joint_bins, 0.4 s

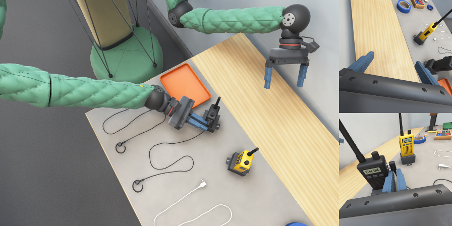R joints 87 36 -125 101 -31 -42 -55, 891 -74 77, 85 47 -25, 49 -87 4, 8. L joints 34 -8 15 95 18 -91 147, 944 217 154, 61 -41 -68, -48 -87 10, 110. Torso joints 683. Camera 1044 -325 901, -30 20 -93, 57 82 -1

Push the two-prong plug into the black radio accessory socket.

128 132 128 132 126 128 127 22 128 128 128 128 128 128 128 255 128
